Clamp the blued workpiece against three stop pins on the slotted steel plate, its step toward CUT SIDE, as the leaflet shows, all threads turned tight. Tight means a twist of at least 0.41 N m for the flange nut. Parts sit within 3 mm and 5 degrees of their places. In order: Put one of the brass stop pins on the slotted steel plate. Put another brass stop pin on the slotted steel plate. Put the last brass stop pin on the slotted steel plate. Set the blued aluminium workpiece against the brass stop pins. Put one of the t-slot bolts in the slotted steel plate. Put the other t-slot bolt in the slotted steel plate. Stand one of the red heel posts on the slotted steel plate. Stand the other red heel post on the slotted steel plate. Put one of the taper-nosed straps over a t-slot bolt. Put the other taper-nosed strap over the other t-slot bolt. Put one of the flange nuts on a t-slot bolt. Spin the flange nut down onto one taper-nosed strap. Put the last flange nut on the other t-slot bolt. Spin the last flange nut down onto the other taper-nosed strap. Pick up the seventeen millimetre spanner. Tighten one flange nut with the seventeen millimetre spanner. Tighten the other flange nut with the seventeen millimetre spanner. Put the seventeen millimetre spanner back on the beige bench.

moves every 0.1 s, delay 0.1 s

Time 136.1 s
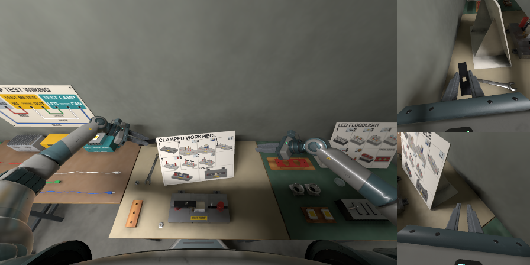C549 R584663359445570546564500576020e650610248 L419669377569571514520500402028e359607284 E500548

hold
B499500500
B493500500
B482500500
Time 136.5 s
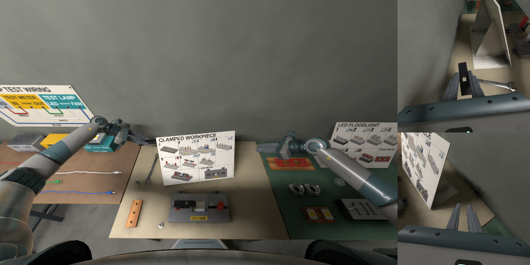C549 R584663359445570546564500576020e650610248 L419669376569571514520500402028e359607283 E500548

B469500500
B457500500
B447501500
B440501500
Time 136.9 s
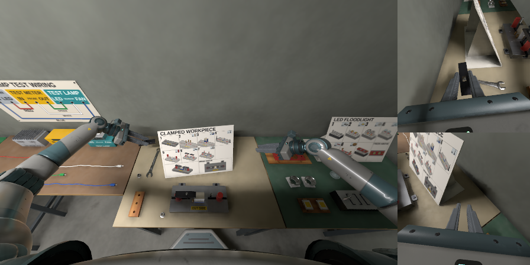C549 R584663358445570546564500577020e650609249 L419669375569571514520500402028e358606284 E500548

B437500500
B436500500
B438501500
B443501499
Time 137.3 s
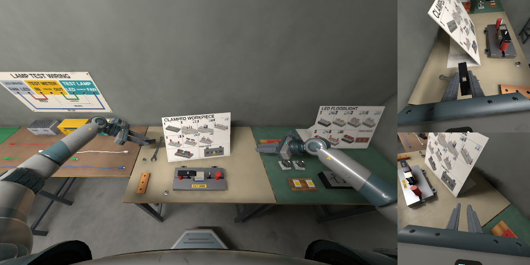C549 R584663360445570546564500576020e650610252 L419669377569570514520500402028e358607287 E500548

B451500500
B461500500
B473500500
B486500500
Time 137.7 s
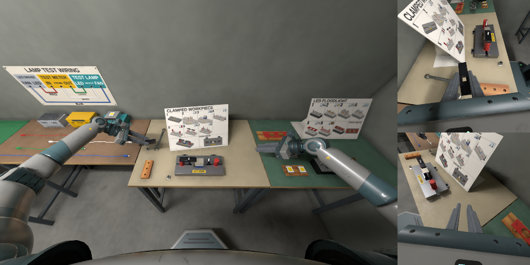C549 R584662361445570546564500576020e649610252 L419668378569570515520500402028e359607287 E500548

hold
L500500502
hold
hold
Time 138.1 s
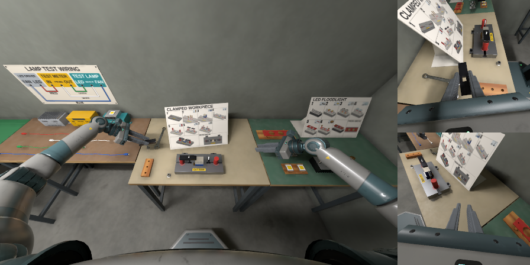C549 R584663360445570546564500576020e649610248 L419669377569571514520500402028e359607284 E500548

hold
hold
hold
hold
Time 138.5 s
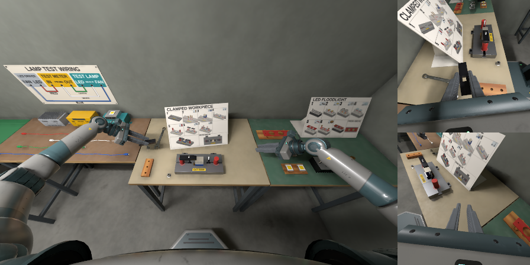C549 R584662360445570546564500576020e650609249 L419669377569571515520500402028e358607284 E500548

hold
hold
hold
L501497497
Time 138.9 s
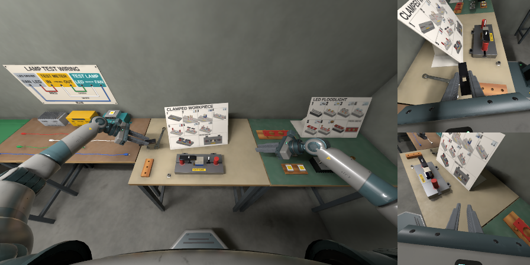C549 R584663359445570546564500576020e650610248 L420669377569571514520500402028e359607283 E500548

L507495491500502500500
L516492483500504500500
L528490477500506500500
L538489473500506500500
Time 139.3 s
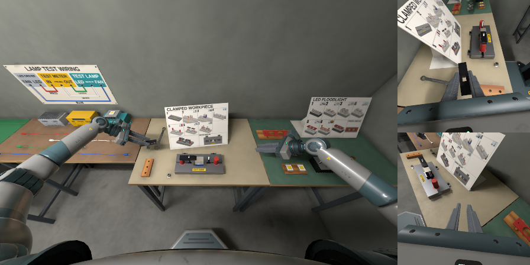C549 R584663359445570546564500576020e650610248 L422668374569571513518500402028e358607283 E500548

L549490472500506499500
L557491473500506499500
L562492475500506499500
L564492478500506499500
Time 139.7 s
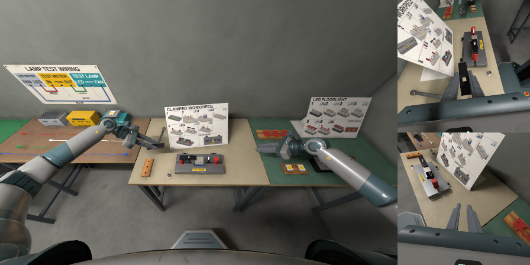C549 R584663360445570546564500576020e650610249 L438665365570571508511500401028e357607282 E500548

L565493481500505499500
L565494483500504499500
L565495484500504500500
L566495485
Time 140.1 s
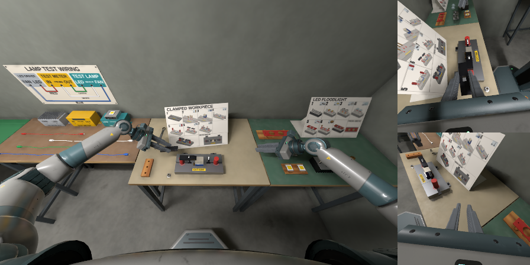C549 R584663359445570546564500576020e649610248 L460664359571571504506500400028e362611286 E500548

L566495487500503500500
L566495489500503499500
L566497490
L566498491501502499500
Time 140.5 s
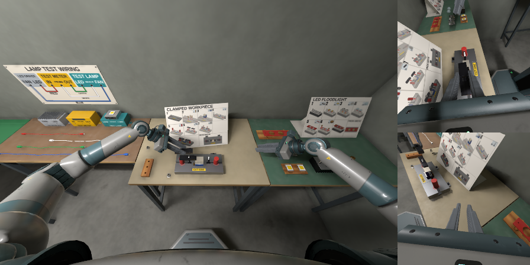C549 R584663359445570546564500576020e649610248 L481663355571571501502500400028e372616293 E500548

L566500493
L564502494501502500500
L558506496
L550509498
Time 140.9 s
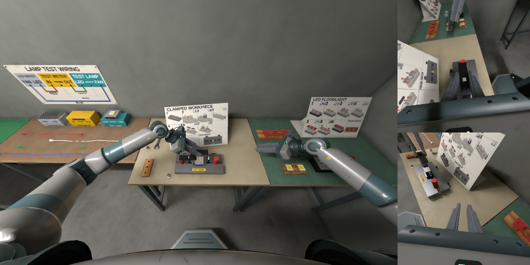C549 R584663359445570546564500576020e649610248 L503664353571571500500500400028e386621301 E500548

L538514499500501499500
L526516500
L514512499
L505506499
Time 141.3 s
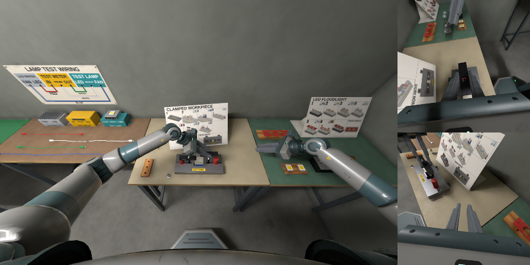C549 R583663359445570546564500576020e649610248 L516669353571571499499500400028e397625305 E500548

hold
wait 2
L499499499
L500500499500501500500
L500502499
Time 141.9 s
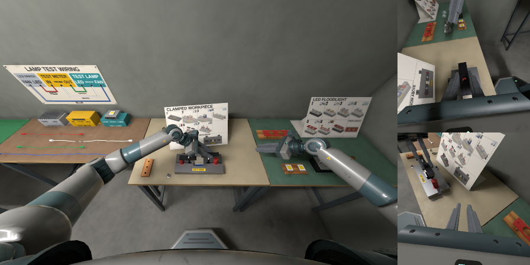C549 R583663359445570546564500576020e649610248 L517670353571571499499500400028e399626305 E500548

L500503500500502501500
L500503500
L500503500
L499503499500501500500
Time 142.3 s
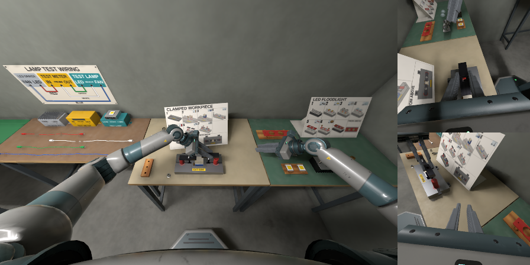C549 R583663359445570546564500576020e649610248 L517671354570571498497500400028e400626305 E500548

L499502499
L499502499
L499502499
L499502499
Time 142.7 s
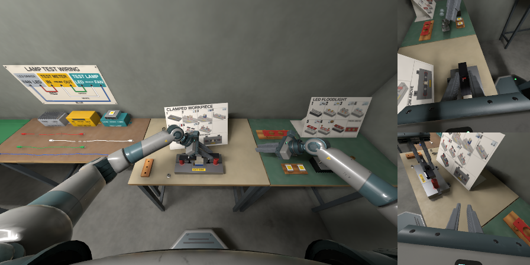C549 R583663359445570546564500576020e649610248 L517672354570571497496500400028e401626305 E500548

L499503498
L499504498
L499505499
L499505499
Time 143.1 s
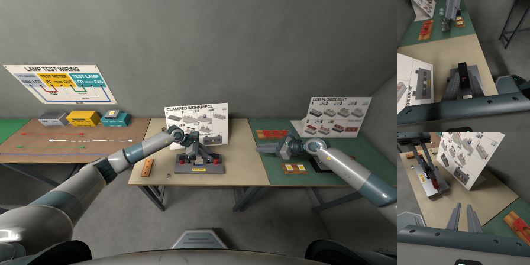C549 R583663359445570546564500576020e649610248 L517674354570571497496500400028e401627305 E500548

L499505499
L498505499
L498505499
L499505499
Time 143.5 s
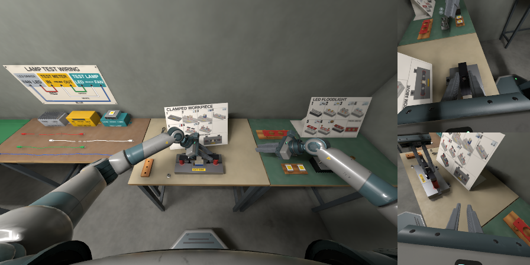C549 R583663359445570546564500576020e649610248 L517676354570571497496500400028e402627304 E500548

L499504499
hold
L499501499
L499500499
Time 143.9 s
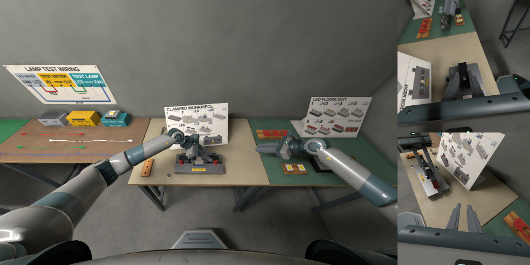C549 R583663359445570546564500576020e649610248 L517678354570571497496500400028e402628304 E500548

hold
hold
L499500499500500500514
hold
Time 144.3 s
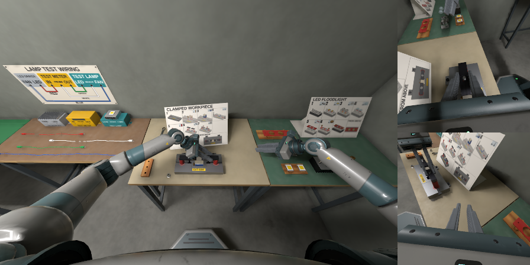C549 R583663359445570546564500576020e649610248 L517678354570571497496500400028e402628304 E500548

hold
hold
L495494499
L489486499
R493499499499500499500 L480476500
